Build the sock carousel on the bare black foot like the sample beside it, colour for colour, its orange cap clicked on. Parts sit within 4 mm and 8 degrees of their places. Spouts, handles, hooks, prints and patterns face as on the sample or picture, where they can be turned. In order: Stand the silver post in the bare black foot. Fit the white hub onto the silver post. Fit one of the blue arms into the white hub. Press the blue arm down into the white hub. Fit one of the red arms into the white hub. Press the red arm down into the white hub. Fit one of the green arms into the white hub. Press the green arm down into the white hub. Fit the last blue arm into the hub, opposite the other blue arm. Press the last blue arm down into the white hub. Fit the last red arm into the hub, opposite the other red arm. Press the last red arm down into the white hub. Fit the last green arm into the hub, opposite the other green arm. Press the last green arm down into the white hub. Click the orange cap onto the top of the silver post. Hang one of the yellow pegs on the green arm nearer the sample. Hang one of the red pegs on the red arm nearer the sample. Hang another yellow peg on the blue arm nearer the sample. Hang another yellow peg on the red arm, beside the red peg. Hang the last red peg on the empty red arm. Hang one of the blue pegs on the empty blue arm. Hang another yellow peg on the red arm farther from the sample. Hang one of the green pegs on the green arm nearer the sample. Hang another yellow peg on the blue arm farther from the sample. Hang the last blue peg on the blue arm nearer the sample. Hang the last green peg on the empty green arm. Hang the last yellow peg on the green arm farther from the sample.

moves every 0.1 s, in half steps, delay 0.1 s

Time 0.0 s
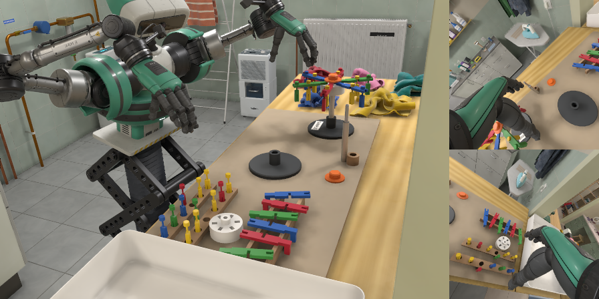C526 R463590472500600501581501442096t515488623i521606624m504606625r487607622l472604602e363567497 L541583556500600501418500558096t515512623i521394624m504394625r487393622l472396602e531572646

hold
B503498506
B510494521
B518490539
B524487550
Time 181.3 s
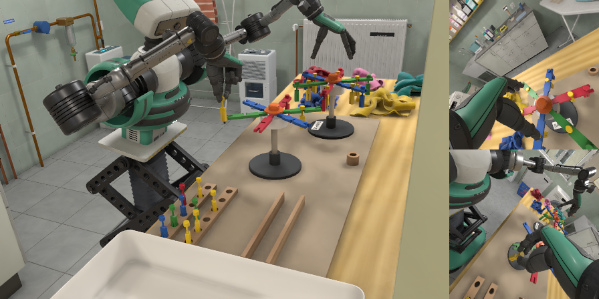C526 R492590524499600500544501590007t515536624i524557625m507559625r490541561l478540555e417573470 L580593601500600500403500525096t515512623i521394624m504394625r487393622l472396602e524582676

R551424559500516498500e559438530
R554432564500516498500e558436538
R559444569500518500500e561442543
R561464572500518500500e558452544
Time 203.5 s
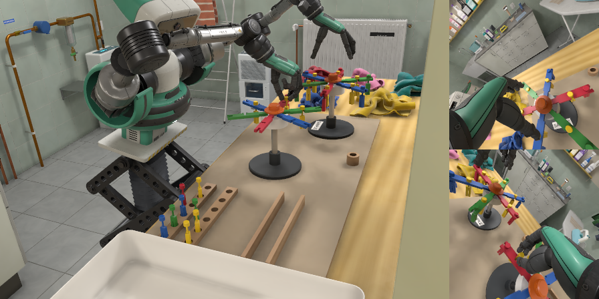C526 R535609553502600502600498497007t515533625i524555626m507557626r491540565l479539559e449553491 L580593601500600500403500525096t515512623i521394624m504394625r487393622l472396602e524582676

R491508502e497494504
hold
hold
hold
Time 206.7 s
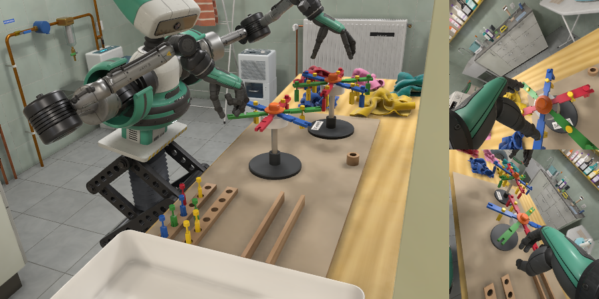C526 R490607514501600501594499533021t515529625i524565625m507565625r491540566l479539560e395587470 L580593601500600500403500525096t515512623i521394624m504394625r487393622l472396602e524582676

R426546434500482502500
R428548434500482502500e430580533
R430552435497482504500e438576536
R431556437497482504500e443570541
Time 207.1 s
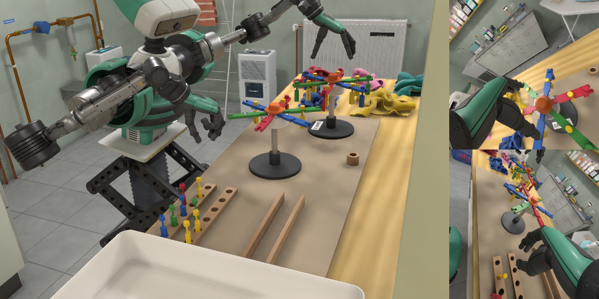C526 R474618500501600501589499545021t515529625i524565625m507565625r491540566l479539560e378605477 L580594601500600500403500525096t515512623i521394624m504394625r487393622l472396602e524582676

R434558442498482502500
R443562450500484502500
R459556461500488502500
R480546480498492502500
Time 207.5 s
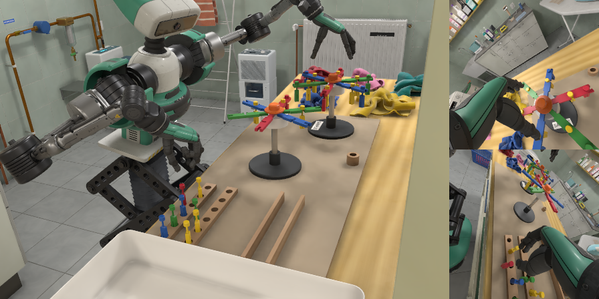C526 R462630489500600501583499555021t515529625i524565625m507565625r491540566l479539560e369615486 L580593601500600500403500525096t515512623i521394624m504394625r487393622l472396602e524582676

R493530493498496502500
R500512500
hold
R500500500
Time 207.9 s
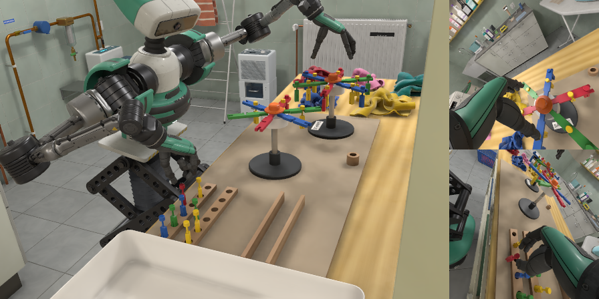C526 R461634488500600500582500557021t515529625i524565625m507565625r491540566l479539560e367615487 L580593601500600500403500525096t515512623i521394624m504394625r487393622l472396602e524582676

hold
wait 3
R500510502502500500500e502508502
R498522502
R498524500
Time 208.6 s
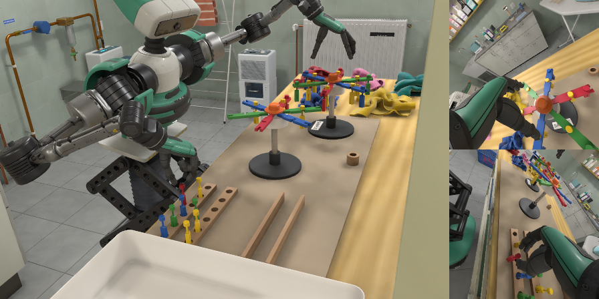C526 R461637488500600501582500557021t515529625i524565625m507565625r491540566l479539560e367617488 L580593601500600500403500525096t515512623i521394624m504394625r487393622l472396602e524582676

R500520500
hold
R500502500
R500500500
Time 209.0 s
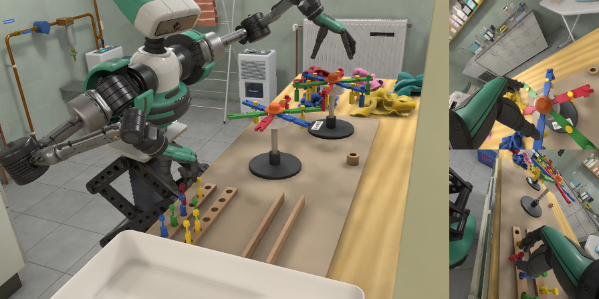C526 R461639488500600501582500557021t515529625i524565625m507565625r491540566l479539560e366617489 L580593601500600500403500525096t515512623i521394624m504394625r487393622l472396602e524582676

hold
Rt500504500i500497500m499498500
Rt500506500i500495500m499495500
Ri500495500
Rt500505500i500494500m500495500
Rt500501500i500499500m501500500
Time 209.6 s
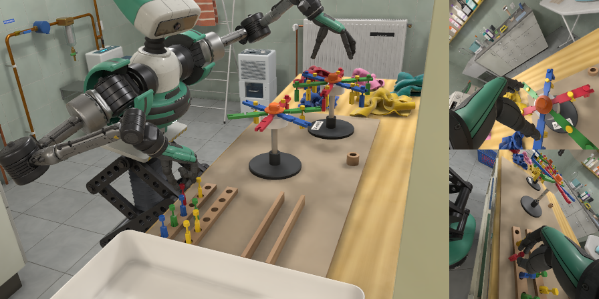C526 R461639488500600501582500557010t515535625i524559626m506560625r491540566l479539560e366617489 L580593601500600500403500525096t515512623i521394624m504394625r487393622l472396602e524582676

Rt501505498i500498499m500498499r499500499l500500499
Ri500498499r499500498l500500498
Rr500500497l500500497
Rm500498500
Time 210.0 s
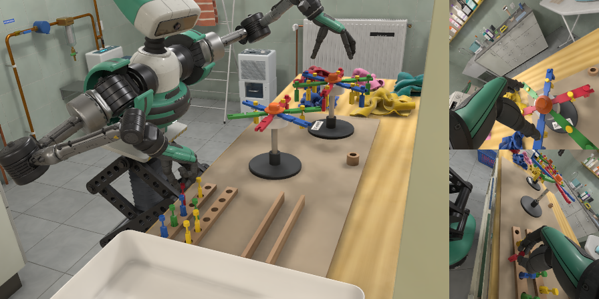C526 R461639488500600501582500557007t515537624i524558625m506560625r490540564l479539558e366617489 L580593601500600500403500525096t515512623i521394624m504394625r487393622l472396602e524582676

Rt500503500r500501498l500501498
Rr500501498
R500496500m500498499
R500484500
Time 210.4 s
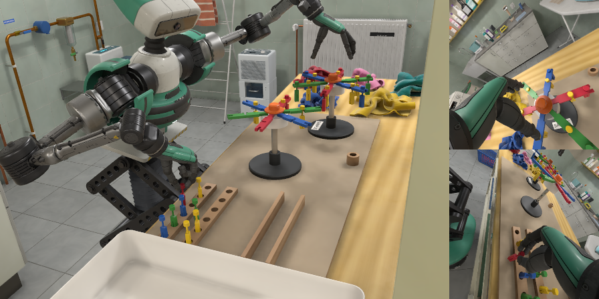C526 R461639488500600501582500557007t515536624i524558625m506559625r490541561l478540556e366617489 L580593601500600500403500525096t515512623i521394624m504394625r487393622l472396602e524582676

R500472500
R500460502500502502500
R502452502500506502500e513494486
R512436502500516500500e520488480
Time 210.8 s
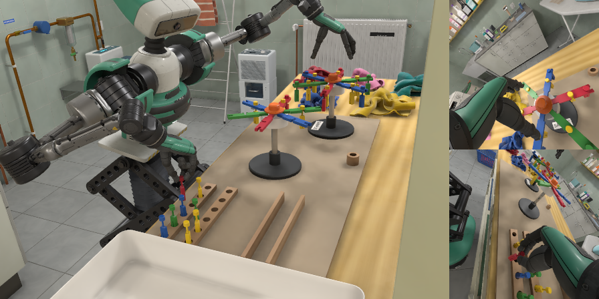C526 R461631488499600500583501555007t515536624i524558625m506559625r490541561l478540556e368615486 L580593601500600500403500525096t515512623i521394624m504394625r487393622l472396602e524582676

R523422507500524500500e526474471
R540418512500528500500e539460461
R558420516498530500500
R574432519498532500500
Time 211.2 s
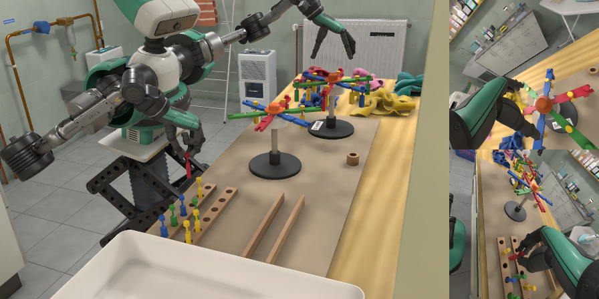C526 R470614490499600500593501537007t515536624i524558625m506559625r490541561l478540556e376606478 L580593601500600500403500525096t515512623i521394624m504394625r487393622l472396602e524582676

R584442521500532500500
R591456523500532498500
R597466524498532498500
R599478526498532500500
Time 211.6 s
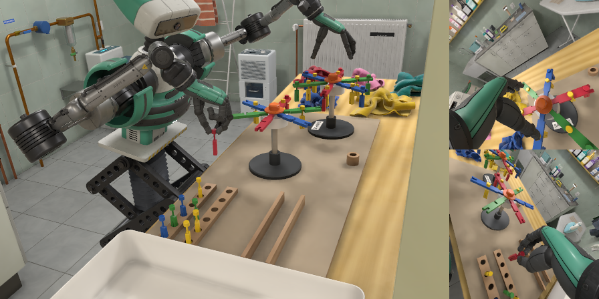C526 R489604495499600499599501514007t515536624i524558625m506559625r490541561l478540556e392590470 L580593601500600500403500525096t515512623i521394624m504394625r487393622l472396602e524582676

R597490526498532498500
R584506521498528498500e568448497
R566518515498522498500e553460502
R537524508498514498500
